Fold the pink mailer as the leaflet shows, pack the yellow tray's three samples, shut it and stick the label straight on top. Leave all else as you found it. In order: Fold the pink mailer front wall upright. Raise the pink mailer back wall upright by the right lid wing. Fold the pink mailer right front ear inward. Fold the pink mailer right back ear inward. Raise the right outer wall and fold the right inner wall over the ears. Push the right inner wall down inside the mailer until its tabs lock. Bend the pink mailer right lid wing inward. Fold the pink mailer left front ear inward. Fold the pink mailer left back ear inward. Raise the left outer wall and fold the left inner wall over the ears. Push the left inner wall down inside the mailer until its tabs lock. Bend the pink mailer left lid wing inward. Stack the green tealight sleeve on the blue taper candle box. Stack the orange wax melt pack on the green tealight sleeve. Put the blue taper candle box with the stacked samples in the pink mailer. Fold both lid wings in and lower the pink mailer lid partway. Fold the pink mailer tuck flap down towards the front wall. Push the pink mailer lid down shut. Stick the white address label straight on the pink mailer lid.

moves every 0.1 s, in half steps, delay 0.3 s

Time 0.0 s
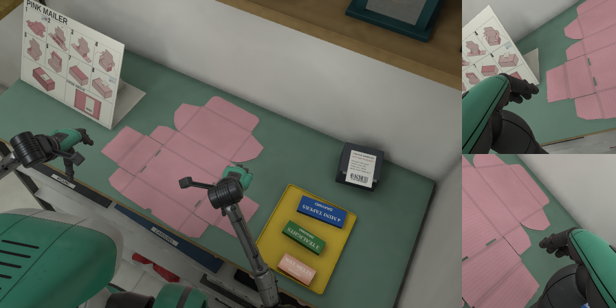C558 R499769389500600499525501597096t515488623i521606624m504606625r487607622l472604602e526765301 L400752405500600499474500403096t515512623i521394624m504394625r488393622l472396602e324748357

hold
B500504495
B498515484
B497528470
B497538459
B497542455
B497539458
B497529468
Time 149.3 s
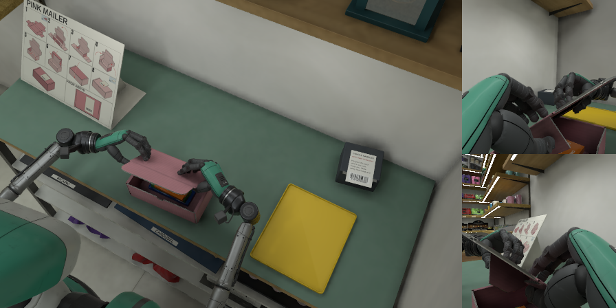C558 R467768403415545528490435575009t515528623i520552625m504553625r487550622l472549609e481779298 L437768415575547453435563458026t514479625i521439625m504437625r488435622l473439609e332770366

Rt496510498m501492495 L461482524501492510500t500496500i500497500l500493500
L478470518502488518500t501496500i500497500m500499500
L493460509503482527500e448454516
L502454504503480529500e443442522
L506450503503478529500t500499500e451436525
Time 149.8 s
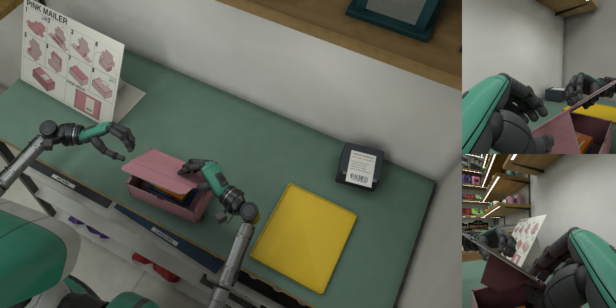C558 R467768403415545528490435575009t514528623i520552625m504553625r487550622l472549609e481779298 L425766422575550456434561457024t514475624i521437625m504436625r488434622l473437609e326767367

L508452503503478529500e461434528
L510456497503478529500
L515462492503478529500
Rt498510498m500492496r502493497 L524468485503478529500
L531474479501480528500
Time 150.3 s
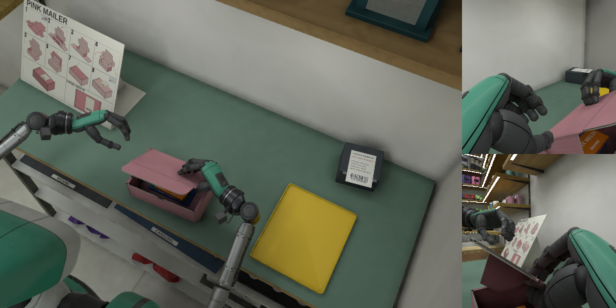C558 R467769403415545528490435575009t514528623i520552625m505553625r487551622l472549609e480779298 L424755423566569470429545446022t515472624i521435625m504435625r488434622l473432609e313752372

L537482472501480526500
L544488465503480527500
L549490461503478527500
L551492460503478527500
L553494460503480527500
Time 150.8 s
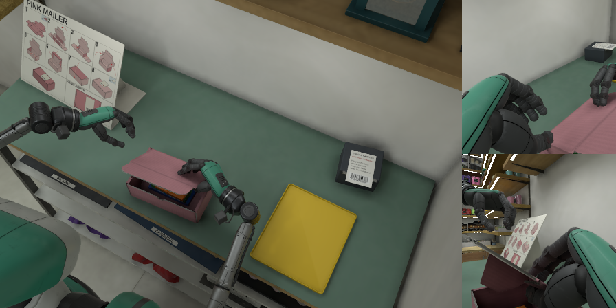C558 R467769403415545528490435575009t514528623i520552625m504553625r488551622l472549609e480779298 L430748419551585483431528434022t515472624i521435625m504435625r488434622l473432609e314742380

L553494460503480527500
L551492460503480527500
L551494458501480526500
L553494458501480528500
L553494458503482529500e613462515
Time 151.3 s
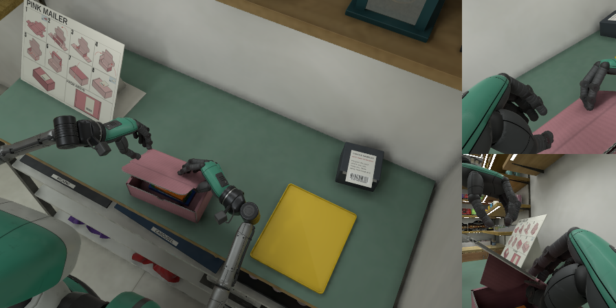C558 R467769403415545528490435575009t514528623i520552625m504553625r488551622l472549609e480779298 L443746408531595494439515422022t515472624i521435625m504435625r488434622l473432609e335741390

L551494458503482527500e610458505
L547496461503482525500e599454497
L531498477502488516500e561464497
L511500493
hold
